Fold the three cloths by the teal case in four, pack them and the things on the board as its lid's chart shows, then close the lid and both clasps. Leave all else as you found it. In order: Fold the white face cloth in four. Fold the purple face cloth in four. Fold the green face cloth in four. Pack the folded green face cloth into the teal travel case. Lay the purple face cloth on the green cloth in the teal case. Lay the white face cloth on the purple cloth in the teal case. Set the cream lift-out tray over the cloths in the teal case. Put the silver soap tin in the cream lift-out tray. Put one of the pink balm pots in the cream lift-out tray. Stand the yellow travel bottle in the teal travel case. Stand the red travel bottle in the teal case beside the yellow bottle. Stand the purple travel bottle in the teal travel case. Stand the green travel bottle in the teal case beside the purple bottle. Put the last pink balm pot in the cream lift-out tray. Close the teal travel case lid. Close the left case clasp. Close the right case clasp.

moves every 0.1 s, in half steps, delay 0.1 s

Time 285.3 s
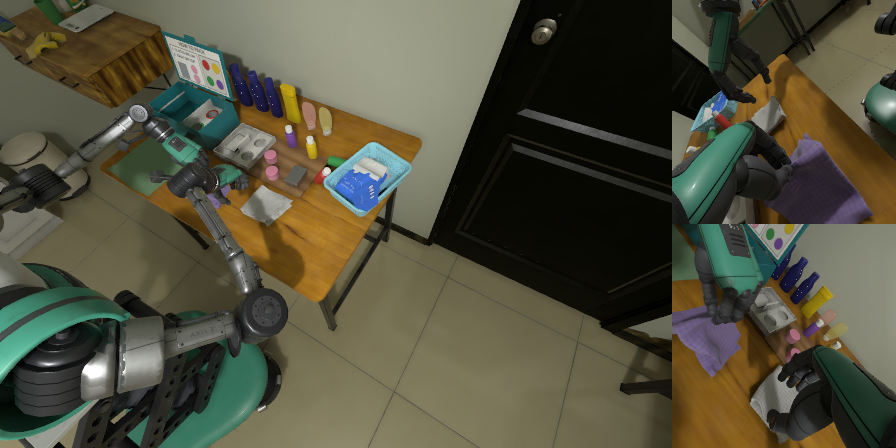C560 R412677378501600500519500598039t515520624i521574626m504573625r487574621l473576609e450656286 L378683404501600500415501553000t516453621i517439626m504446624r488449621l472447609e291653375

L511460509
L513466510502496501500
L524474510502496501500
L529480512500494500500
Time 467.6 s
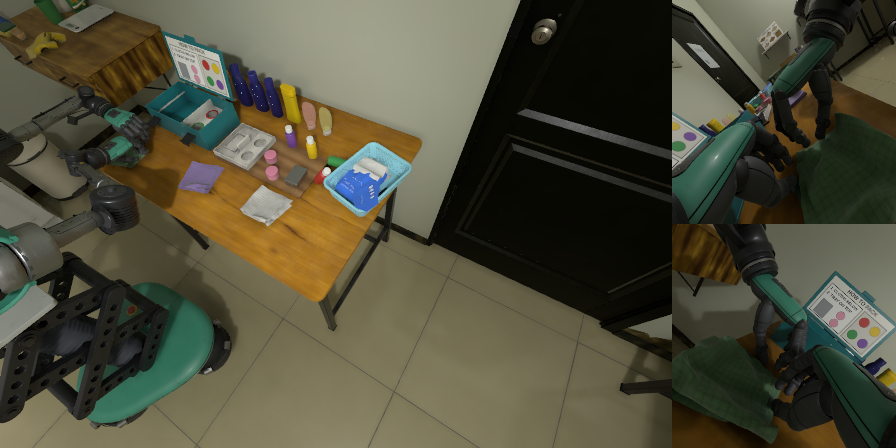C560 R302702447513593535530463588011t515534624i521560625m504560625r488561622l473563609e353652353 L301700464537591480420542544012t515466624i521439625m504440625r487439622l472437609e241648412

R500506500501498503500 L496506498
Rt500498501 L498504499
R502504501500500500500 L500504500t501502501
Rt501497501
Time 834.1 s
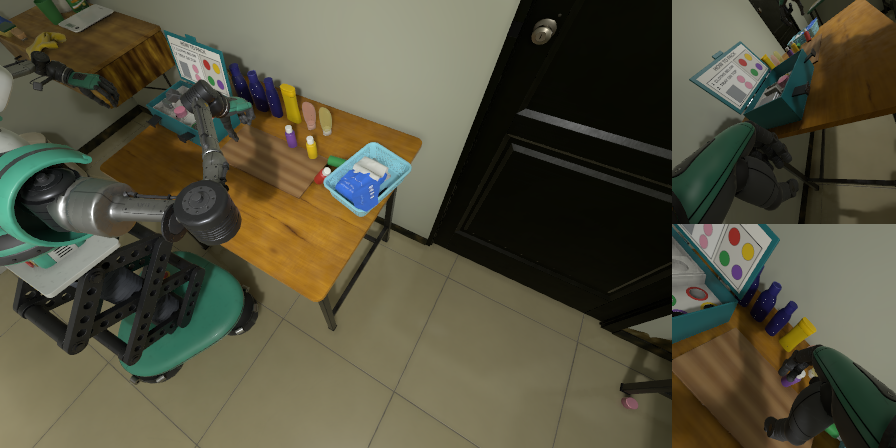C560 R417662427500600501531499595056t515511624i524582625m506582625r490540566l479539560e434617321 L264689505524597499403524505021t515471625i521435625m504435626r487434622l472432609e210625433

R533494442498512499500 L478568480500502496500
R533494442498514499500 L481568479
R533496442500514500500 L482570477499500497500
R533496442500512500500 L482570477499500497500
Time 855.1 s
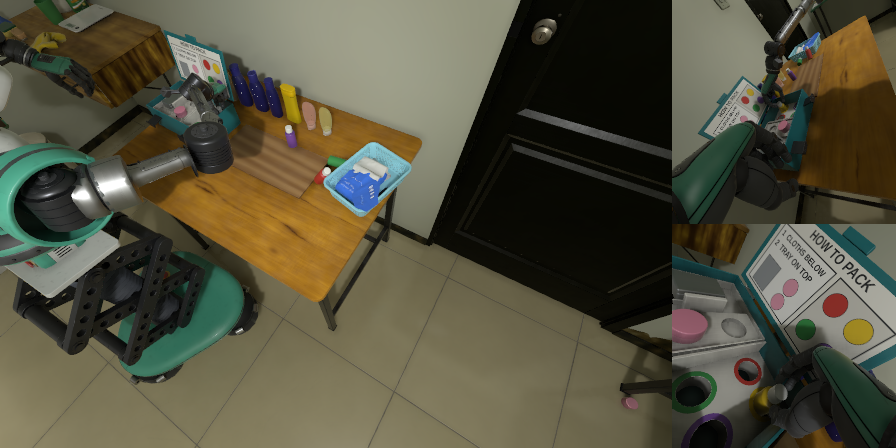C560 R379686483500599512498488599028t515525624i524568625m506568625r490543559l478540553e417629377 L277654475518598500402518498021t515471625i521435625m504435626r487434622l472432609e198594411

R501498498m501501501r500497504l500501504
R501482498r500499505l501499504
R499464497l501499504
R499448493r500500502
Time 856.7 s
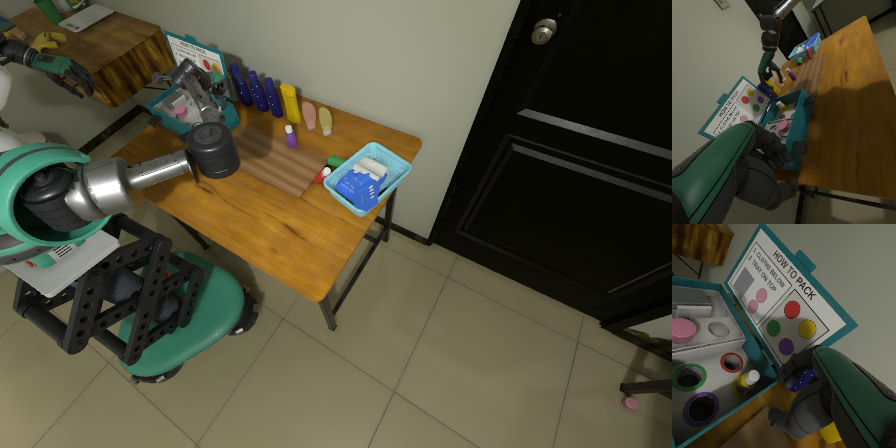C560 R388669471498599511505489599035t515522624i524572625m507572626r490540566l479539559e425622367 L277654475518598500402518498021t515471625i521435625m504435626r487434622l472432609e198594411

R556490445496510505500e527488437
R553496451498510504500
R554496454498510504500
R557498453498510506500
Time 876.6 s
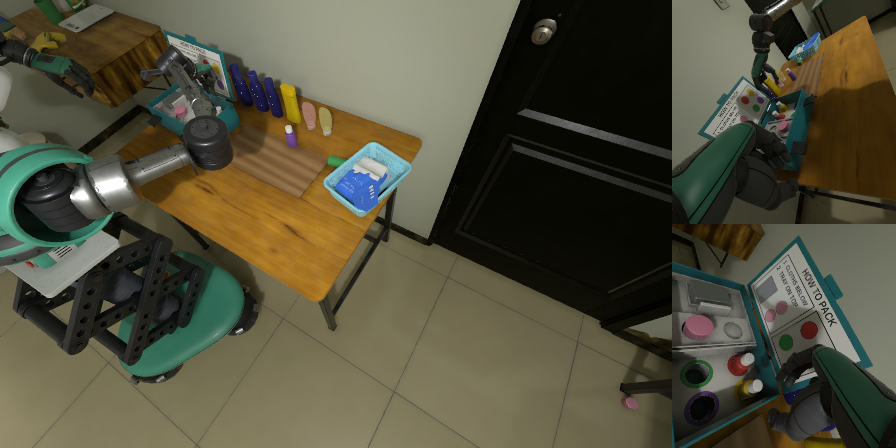C560 R383666475513599505491496600036t515521624i524572625m507572625r490540566l478539559e421625374 L277654475518598500402518498021t515471625i521435625m504435626r487434622l472432609e198594411

R567500465497516507500
R569500466498516506500e525494456
R569500466498516506500e525490456
R569498466498516506500
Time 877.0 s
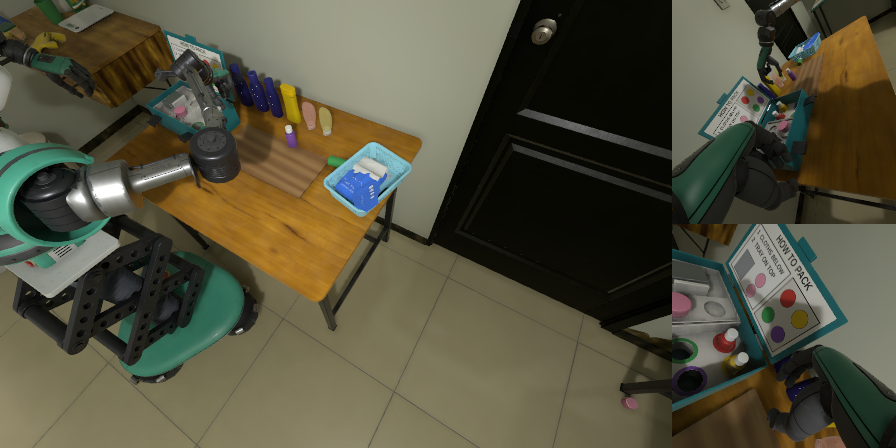C560 R395666468509600502501498600036t515521624i524572625m507572625r490540566l478539559e425625366 L277654475518598500402518498021t515471625i521435625m504435626r487434622l472432609e198594411

R569500466496514505500
R570498469498514506500
R571500471498514504500
R571502471500514504500
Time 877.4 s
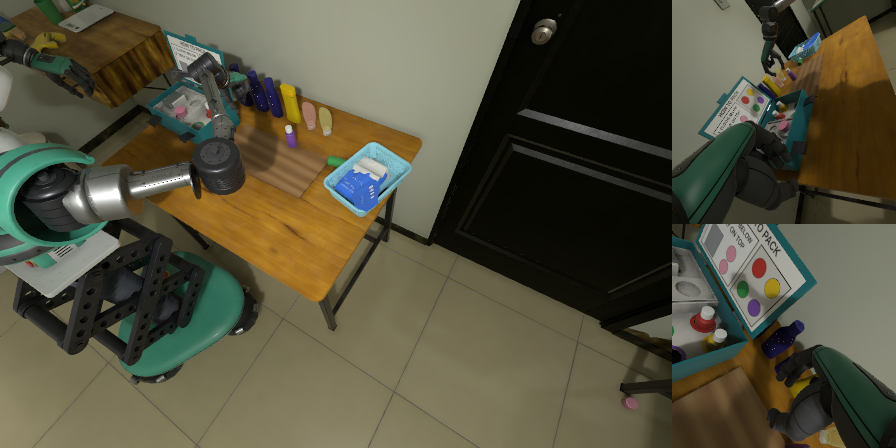C560 R410666462505600500512499599036t515521624i524572625m507572625r490540566l478539559e429624357 L277654475518598500402518498021t515471625i521435625m504435626r487434622l472432609e198594411

R574504475500514504500
R577506476501514503500
R578510479499512502500e508494471
R577512483501512503500
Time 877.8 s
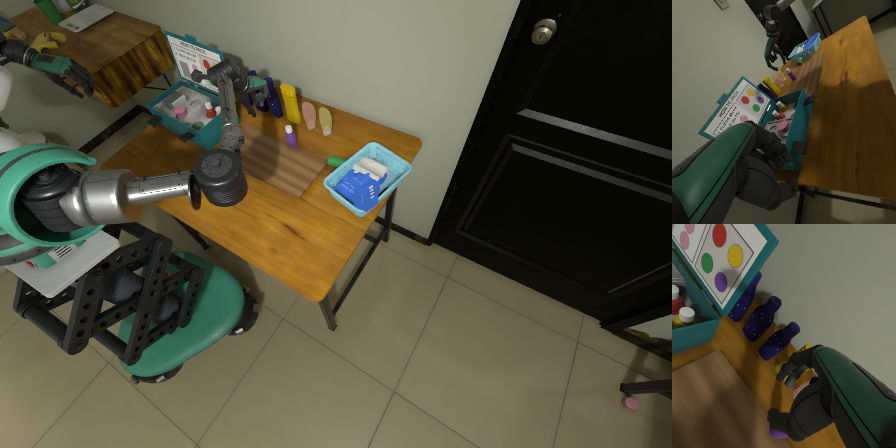C560 R425667456503600500522500598036t515521624i524572625m507572625r490540566l478539559e432625349 L277654475518598500402518498021t515471625i521435625m504435626r487434622l472432609e198594411

R572514485501512503500
R565518484501512503500
R556524485501510503500
R549530486499508502500
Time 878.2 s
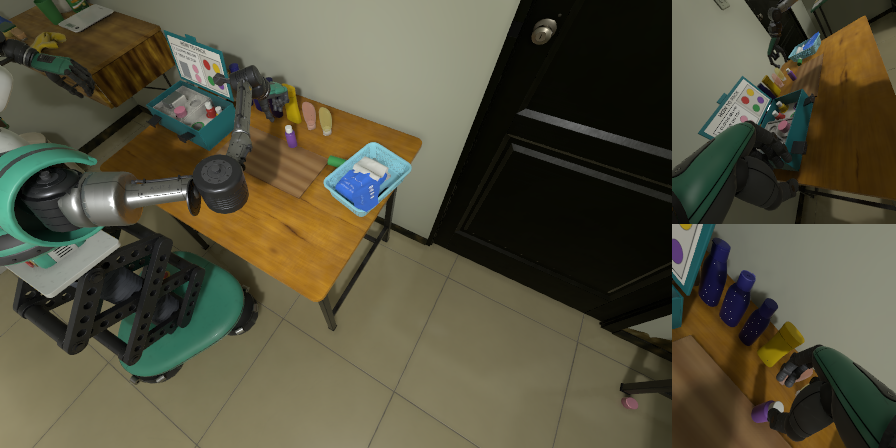C560 R440671453501600500530500596036t515521624i524572625m507572625r490540566l478539559e433624345 L277654475518598500402518498021t515471625i521435625m504435626r487434622l472432609e198594411

R534534491
R519532495500502500500
R508520497
hold
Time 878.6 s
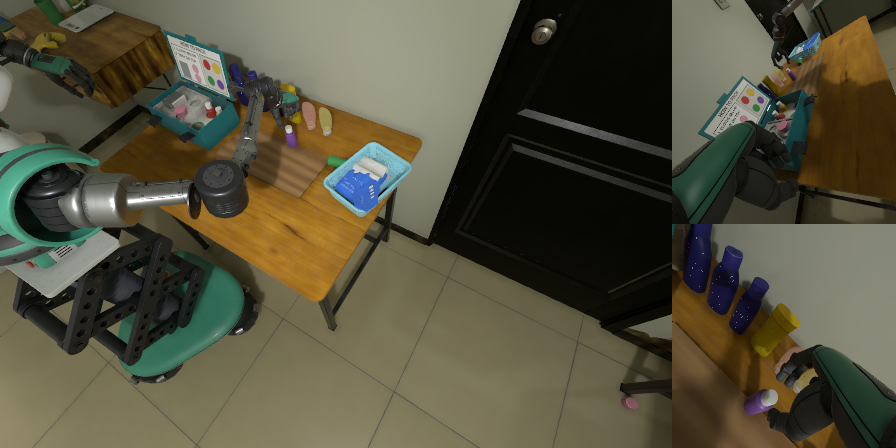C560 R446677451500600500532500595036t515521624i524572625m507572625r490540566l478539559e433626344 L277654475518598500402518498021t515471625i521435625m504435626r487434622l472432609e198594411

R500500500
hold
hold
R500504500
R499508502
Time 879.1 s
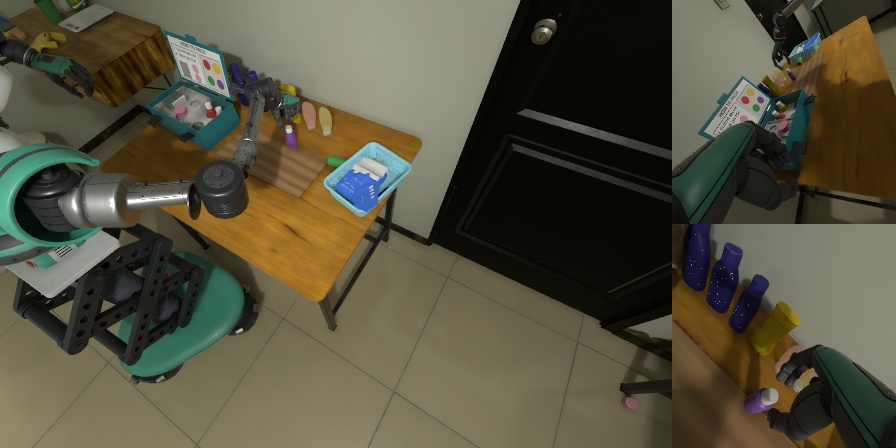C560 R446678451500600500532500595036t515521624i524572625m507572625r490540566l478539559e433627344 L277654475518598500402518498021t515471625i521435625m504435626r487434622l472432609e198594411

R499512502
R501512503
R502512501
R500510500
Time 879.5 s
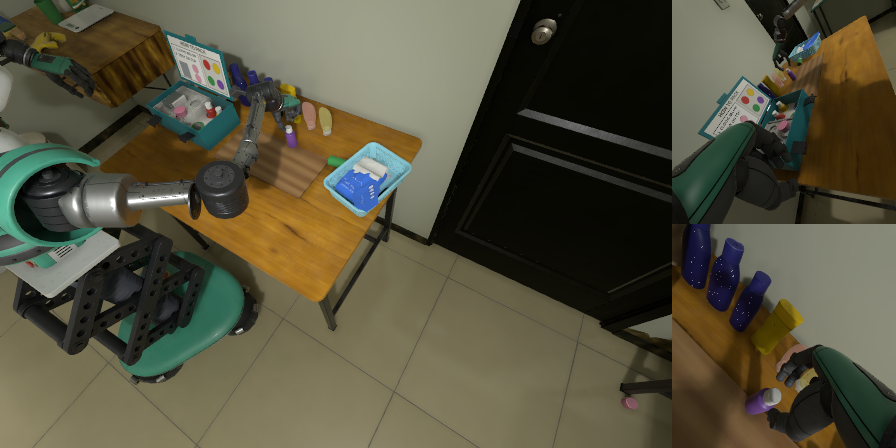C560 R446681452500600500533500595036t515521624i524572625m507572625r490540566l478539559e432628344 L277654475518598500402518498021t515471625i521435625m504435626r487434622l472432609e198594411

R500510500
R499512502
R499512502
R499512502
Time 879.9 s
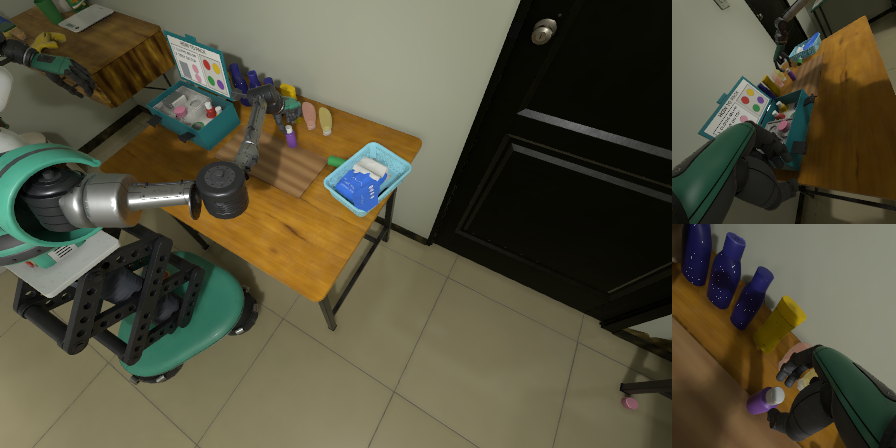C560 R446683452500600500532500595036t515521624i524572625m507572625r490540566l478539559e432628344 L277654475518598500402518498021t515471625i521435625m504435626r487434622l472432609e198594411

R499510502501500498500
R499510502
R500506500
hold
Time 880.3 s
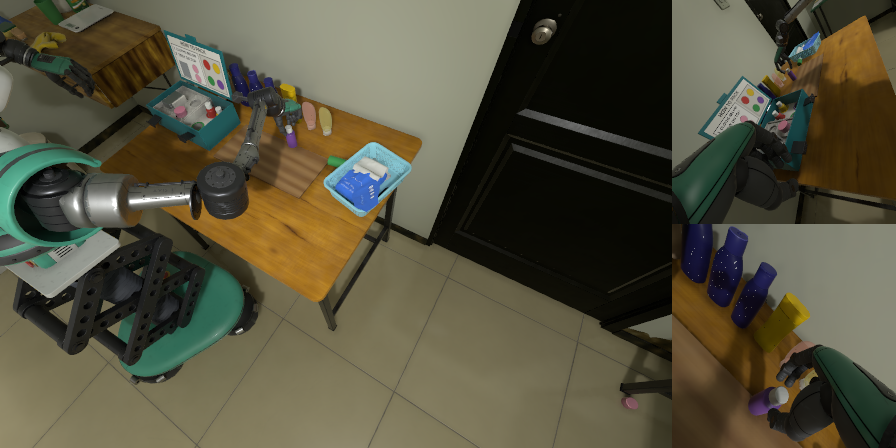C560 R446685453500600500532500595036t515521624i524572625m507572625r490540566l478539559e432629345 L277654475518598500402518498021t515471625i521435625m504435626r487434622l472432609e198594411

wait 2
Rt500502500i500497500m500497500
Rt500508500i500492500m500492500
Rt500511500i500488500m500489500
Rt500510500i500493500m500493500
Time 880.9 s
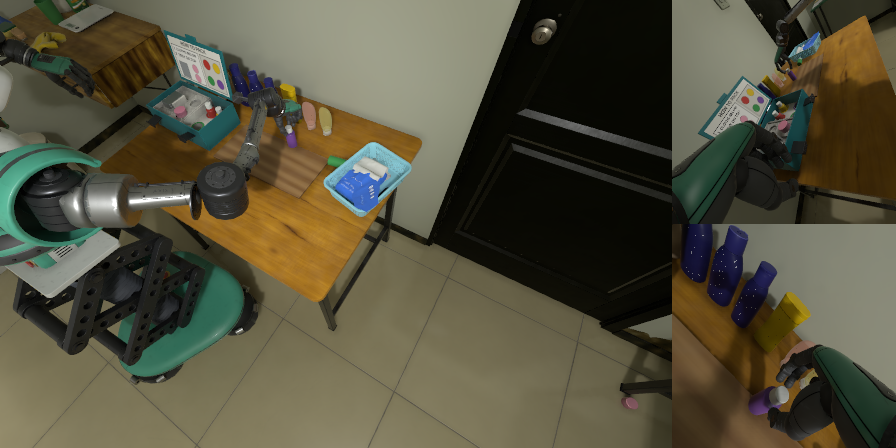C560 R446685452500600500532500595031t515524624i524569625m507569625r490540566l478539559e432630345 L277654475518598500402518498021t515471625i521435625m504435626r487434622l472432609e198594411

Rt500502500i500495500m500495500
Rt500504499i499497499m499497499
Rt502517494i498490497m499491496r500500498l501500498
Rt503530487i498486494m499487493r500500497
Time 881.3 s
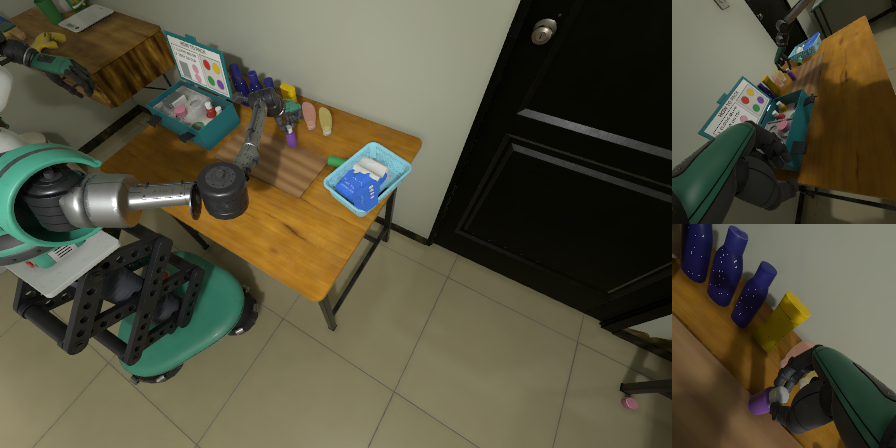C560 R446685452500600500532500595018t515529624i524562626m506562625r490540566l478539559e432629345 L277654475518598500402518498021t515471625i521435625m504435626r487434622l472432609e198594411

Ri498486494l501501497
Rt503528488i498484494m499486494r500500497
Rt503527489r500500497l500500498
Rm500486494l500500498
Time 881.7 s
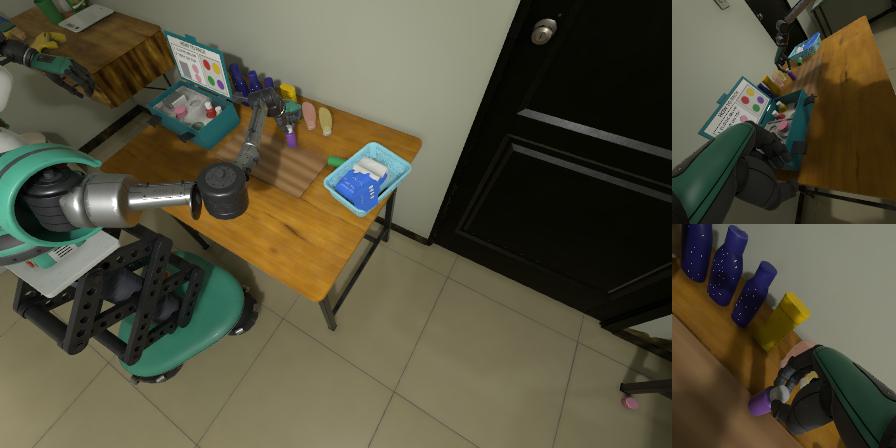C560 R446685452500600500532500595014t516533623i524561625m506561624r490540563l479540556e432630345 L277654475518598500402518498021t515471625i521435625m504435626r487434622l472432609e198594411

Rt502525490i497486495r500500497l500500498
Rt502523491i497488496m500488495l500501498
Rt501521492m500489495r500501497l500501498
Rt501519493i497489496m500490495l500501498
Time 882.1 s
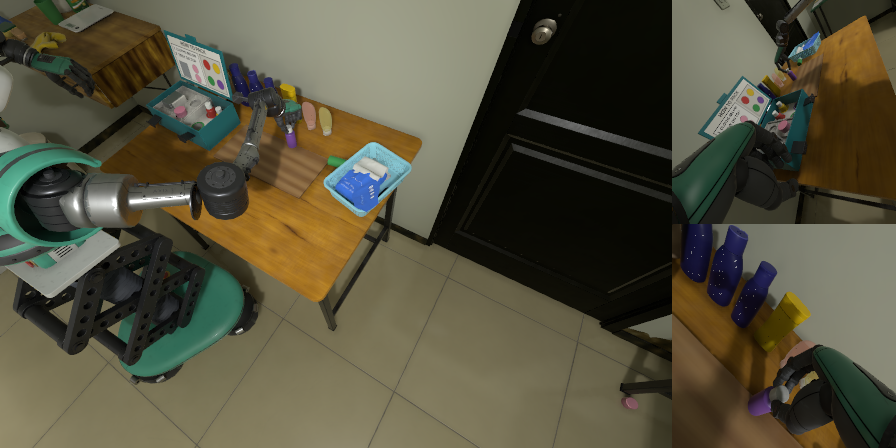C560 R446685452500600500532500595013t516532623i525561625m506561625r490540559l479540554e432630345 L277654475518598500402518498021t515471625i521435625m504435626r487434622l472432609e198594411

Rt501518494i497490496m500490496r500501498l500501498
Rt501517495i497490497m499491496
Rt501516495i498491497r499501499
R500496500
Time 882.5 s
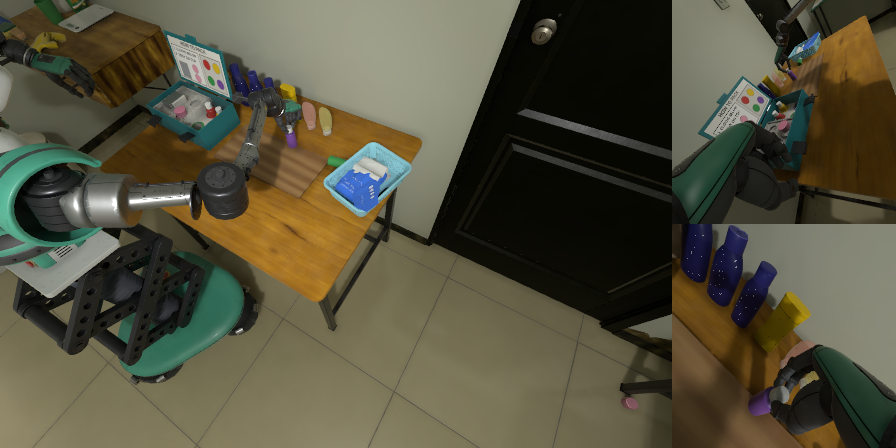C560 R446685452500600500532500595014t515532624i524561625m506561625r490541557l478542551e432630345 L277654475518598500402518498021t515471625i521435625m504435626r487434622l472432609e198594411

R500482500m500492497r499501499
R498466499499498502500e503482499
R489456500499496502500t501518494i498490497r500501499
R475454502500494500500m500491496
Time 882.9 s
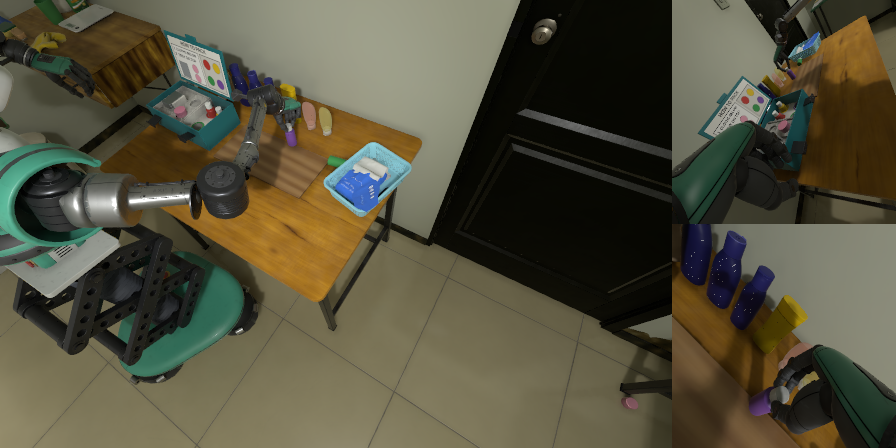C560 R446682452500600500532500595014t515532624i524561625m506561625r489542556l478542551e432628345 L278654475518598500402518498021t515471625i521435625m504435626r487434622l472432609e198594411

R453460504500494500500
R436466508500494500500
R424470511500492500500
R418472513500492500500
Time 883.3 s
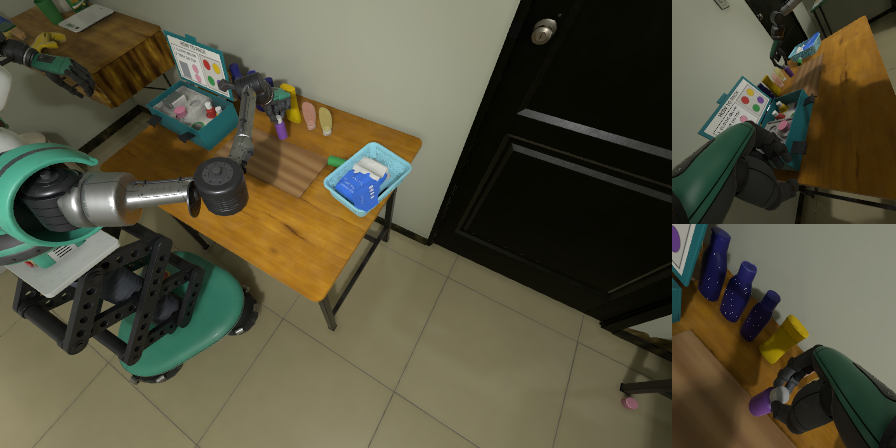C560 R437674453500600500528500596014t515532624i524561625m506561625r490543556l478542551e433626345 L277654475518598500402518498021t515471625i521435625m504435626r487434622l472432609e198594411

R419472511500492500500
R424474511500492500500
R429474509500490500500t501517494m500492496e497488523
R431474510499488502500
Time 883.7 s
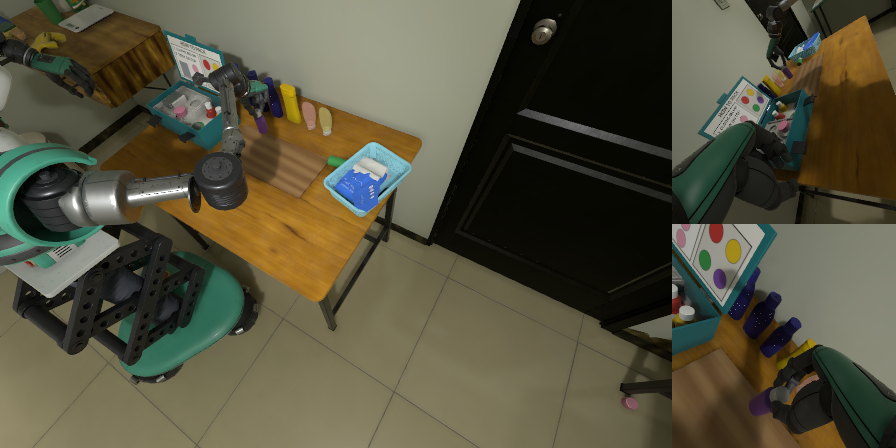C560 R421668456500600500523500597014t515532624i524561625m506561625r490543556l478542551e432625348 L277654475518598500402518498021t515471625i521435625m504435626r487434622l472432609e198594411

R431474510499488502500
R430476512500488500500
R430480512500488500500
R430482512500488500500
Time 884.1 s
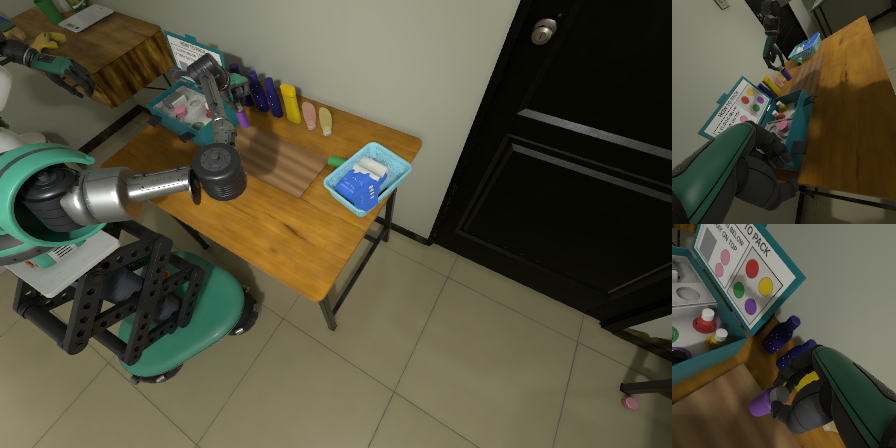C560 R407663458500600500514500599014t515532624i524561625m506561625r490543556l478542551e431624353 L277654475518598500402518498021t515471625i521435625m504435626r487434622l472432609e198594411

R430486512500488500500
R429488513500490500500
R424494516499490502500e483496541
R420498518500492500500e479496543
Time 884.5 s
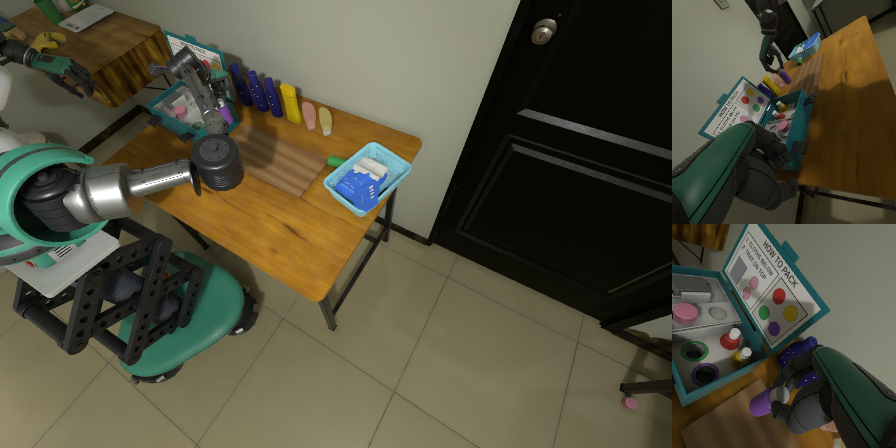C560 R392660461500600500506500600014t515532624i524561625m506561625r490543556l478542551e428624360 L277654475518598500402518498021t515471625i521435625m504435626r487434622l472432609e198594411

R418502519500492500500e476500546
R420504518500492500500e473502547
R435506516500494500500
R453510513502494501500
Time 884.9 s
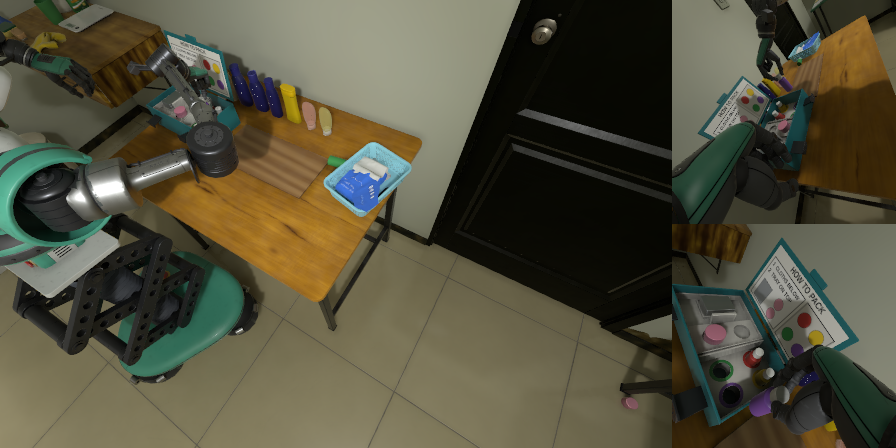C560 R375661464500600499500501600014t515532624i524561625m506561625r490543556l478542551e423623370 L277654475518598500402518498021t515471625i521435625m504435626r487434622l472432609e198594411

R471530507
R485552505
R493558501
R497548501
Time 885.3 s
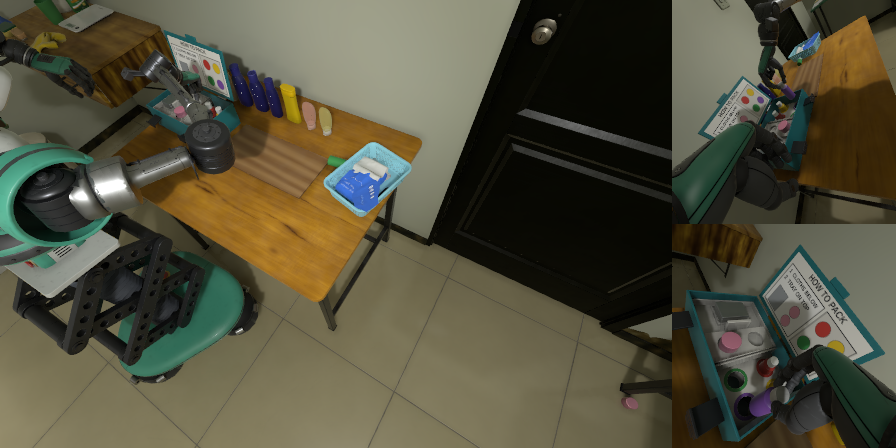C560 R368667467500600500497500600014t515532624i524561625m506561625r490543556l478542551e420627374 L277654475518598500402518498021t515471625i521435625m504435626r487434622l472432609e198594411

R500526500
R500508500
hold
hold
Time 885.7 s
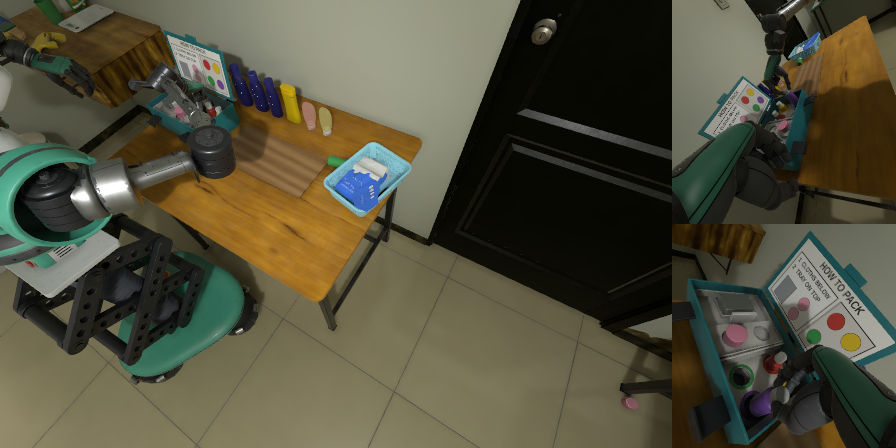C560 R368673467500600500497500600014t515532624i524561625m506561625r490543556l478542551e420630374 L277654475518598500402518498021t515471625i521435625m504435626r487434622l472432609e198594411

hold
R500504500t501518494i498489496
R499508502
R499510502498502499500
R499510502
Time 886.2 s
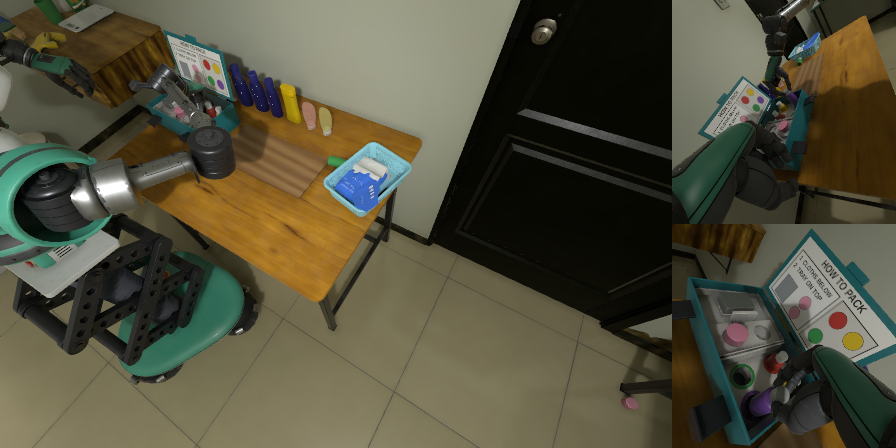C560 R368675467500600500498500600014t514532624i524560625m506561625r490543556l478542551e419630374 L277654475518598500402518498021t515471625i521435625m504435626r487434622l472432609e198594411

R497510501
R497510501
R500510500
R500512500
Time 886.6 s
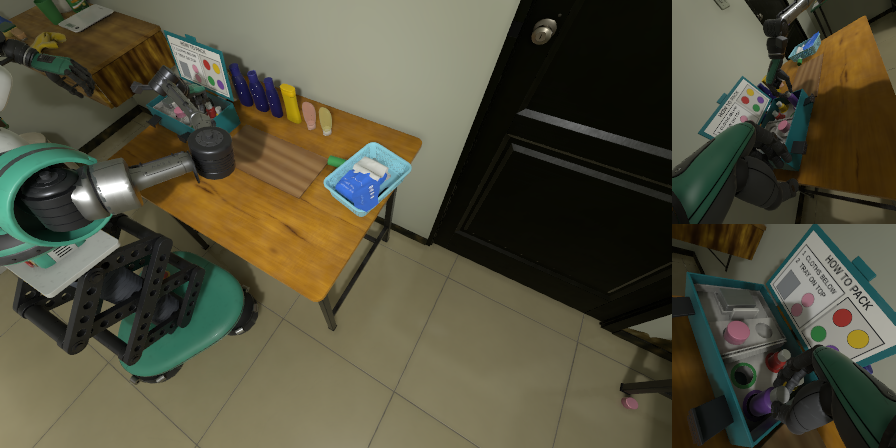C560 R367677467500600499498501600014t514532624i524560625m506561625r490543556l478542551e419631374 L277654475518598500402518498021t515471625i521435625m504435626r487434622l472432609e198594411

R500512500
R500510500
R500510500e500498500
R500510500
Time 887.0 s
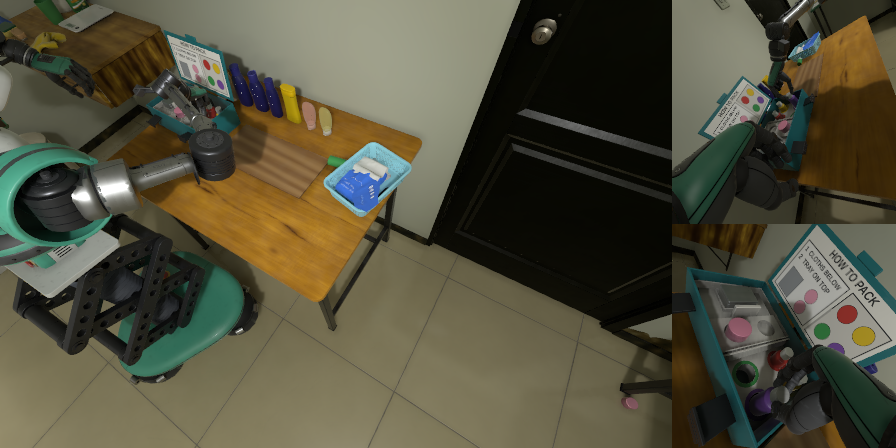C560 R367679467500600499498501600014t514532624i524560625m506561625r490543556l478542551e419632374 L277654475518598500402518498021t515471625i521435625m504435626r487434622l472432609e198594411

R500510500
R501512498
R500510500
R500510500
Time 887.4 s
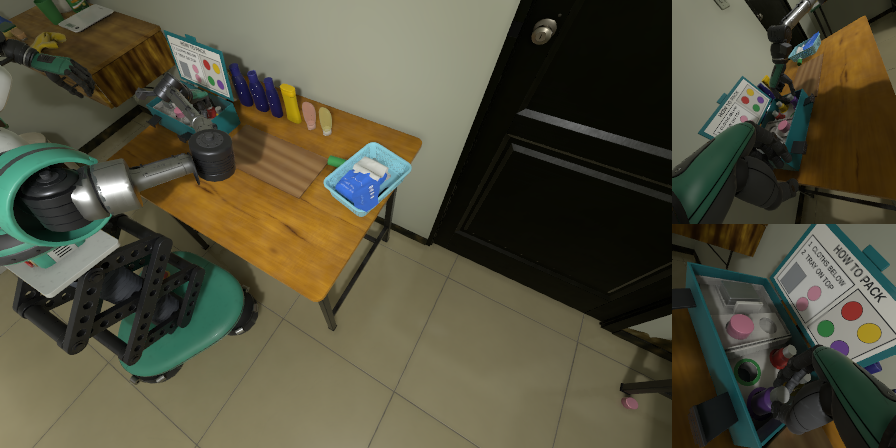C560 R367682467500600499498501600014t514532624i524560625m506561625r490543556l478542551e419632374 L277654475518598500402518498021t515471625i521435625m504435626r487434622l472432609e198594411

R500510500
R501512498
R500512500
R500512500
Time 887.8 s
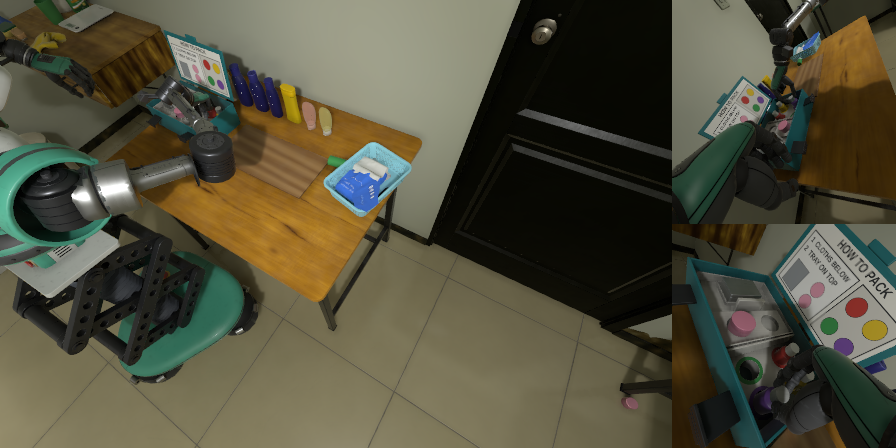C560 R367685467500600499498501600014t514532624i524560625m506561625r490543556l478542551e418634374 L277654475518598500402518498021t515471625i521435625m504435626r487434622l472432609e198594411

R498510499
R500508500
R500498500
hold
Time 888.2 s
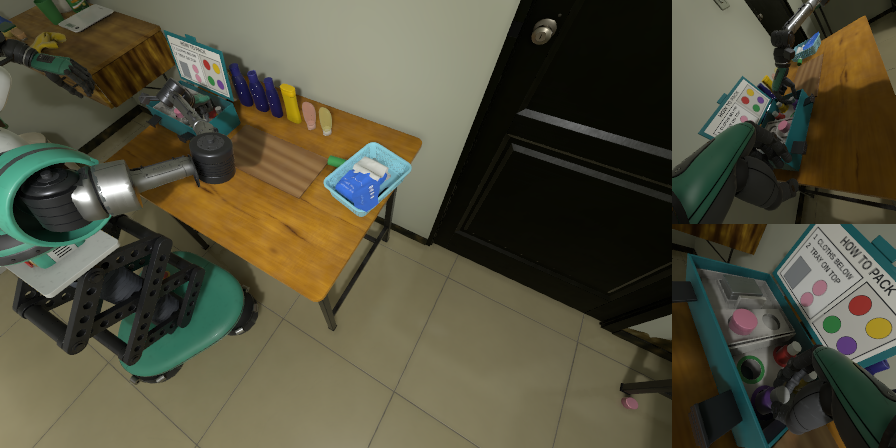C560 R367686467500600500498500600014t514532624i524560625m506561624r490543556l478542551e418634374 L277654475518598500402518498021t515471625i521435625m504435626r487434622l472432609e198594411

hold
hold
hold
hold
R501500498t501512496i498493497m500494498
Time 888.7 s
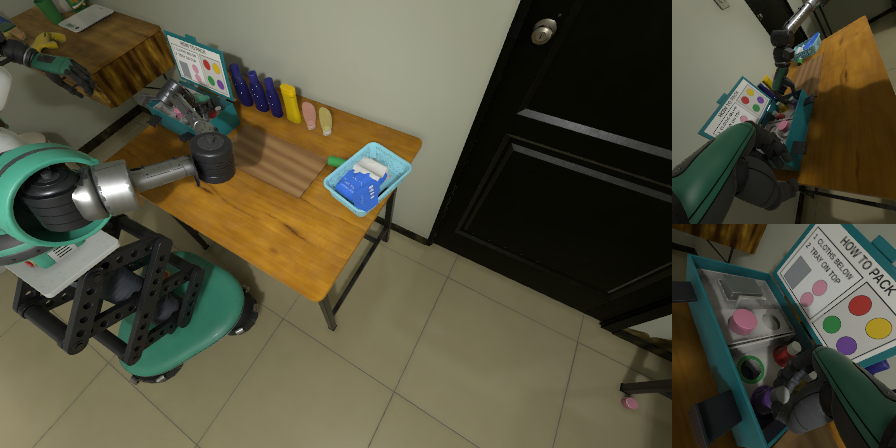C560 R367686467500600499498501600014t514532624i524560625m506561625r490543556l478542551e418634374 L277654475518598500402518498021t515471625i521435625m504435626r487434622l472432609e198594411

Rt500503499i500498499m500499499
Rt500499500i500501500m500501500
Rt500499500i500501500m500502500
Rt500499500i500502500m500502500
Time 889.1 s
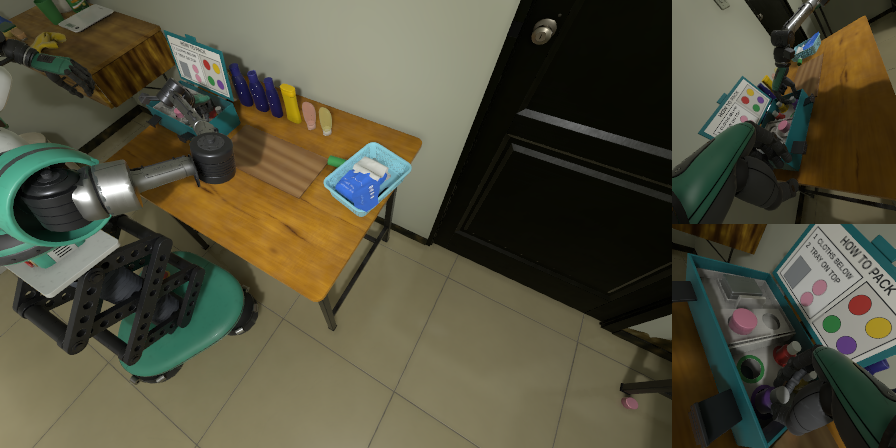C560 R367686467500600500498500600018t514529624i524562625m506563625r490543556l478542551e418634374 L277654475518598500402518498021t515471625i521435625m504435626r487434622l472432609e198594411

Rt500498500i500503500m500502500
Rt500495500i500507500m500505500r500499502l500499501
Rt501495500r500498506l500500503
Rt501497500m501503500r500498506l500499504
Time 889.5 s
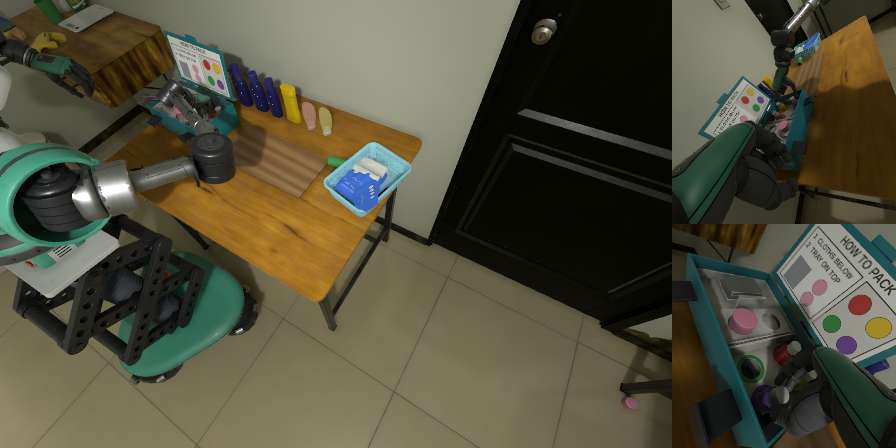C560 R367686467500600500498500600025t514526624i524567625m506566625r490542557l478541551e418634374 L277654475518598500402518498021t515471625i521435625m504435626r487434622l472432609e198594411

Rr500497504l501497504
Rr500500504l501498505
hold
Rr500501503
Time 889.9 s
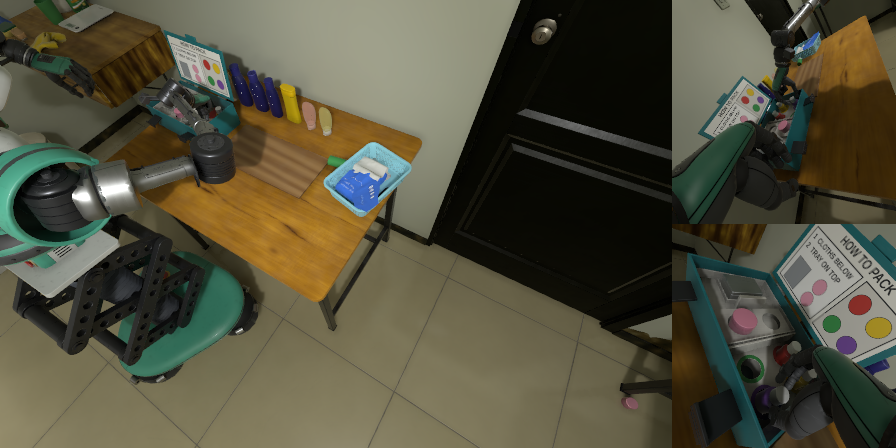C560 R367686467500600500498500600029t515524624i524569625m506568625r490540563l479539557e418634374 L277654475518598500402518498021t515471625i521435625m504435626r487434622l472432609e198594411

Rr500500502l500500502
hold
R500494500
R499478502
R500458500
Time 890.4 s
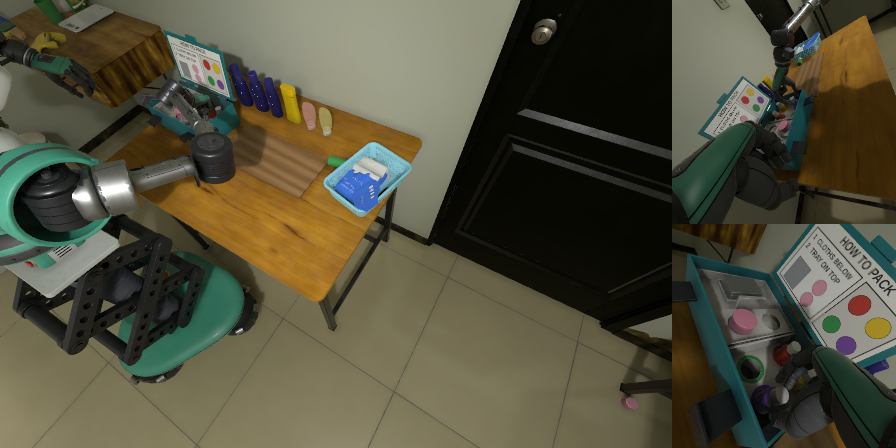C560 R367685467500600499498501600029t515524624i524569625m506568625r490540566l478539560e418634374 L277654475518598500402518498021t515471625i521435625m504435626r487434622l472432609e198594411

R503442497
R517436492500504500500
R544440484500506500500
R558454477500506500500
